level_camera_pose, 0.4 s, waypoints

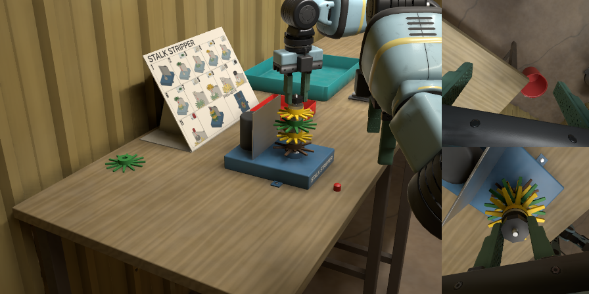R 177 430 1197, 0 100 0, 94 0 35, 32. L 246 342 743, 0 100 0, -12 0 -99, 110. Base. Camera 629, -1 42 91, 100 2 0
R544607549500600500594500535032 L561585436500600500488500401110 B500500500

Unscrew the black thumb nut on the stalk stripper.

R544608549500600500525500597000
